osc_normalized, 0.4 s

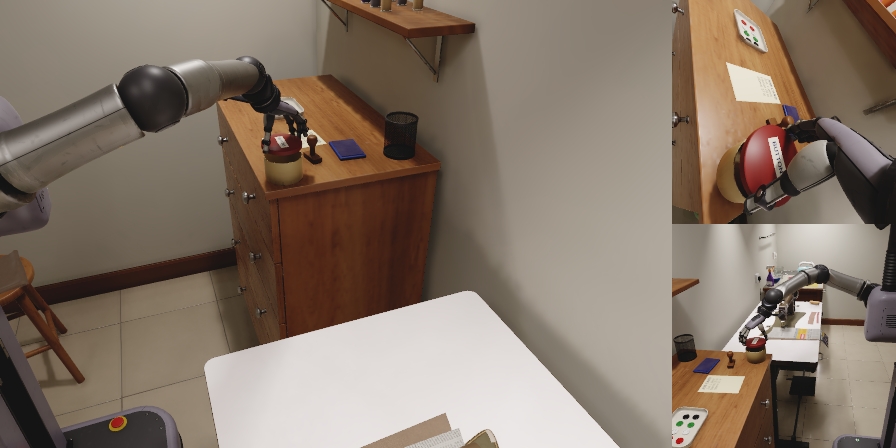R 589 129 1038, 2 0 -100, 83 56 1, 81, tips 14 -13 102, 19 87 104, 3 87 105, -11 96 99. Camera 337 -884 1491, 30 78 -54, 94 -35 0

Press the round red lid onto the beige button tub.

[-0.015, -0.027, -0.065, -0.006, -0.135, -0.014, -0.82, 0.000, 0.000, 0.000, 0.000, 0.000, 0.000, 0.000, 0.000, 0.000, 0.000, 0.000, 0.000]
